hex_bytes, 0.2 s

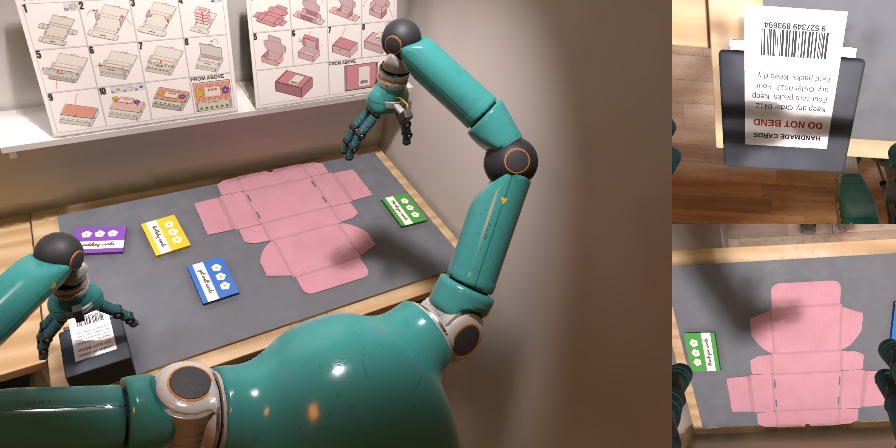R 169 622 901, 0 100 0, -89 0 -45, 126, tips 0 -75 146, 12 74 147, -12 74 147. L -368 896 559, 0 100 0, 89 0 46, 126, tips 0 82 142, 12 -81 142, -12 -80 143. Base. Camera 1024, 9 69 72, 99 -13 0

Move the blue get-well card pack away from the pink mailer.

8008008008008008000008008008008008008008008008007FE7FF778800800800000800800800800800800800800800800800800
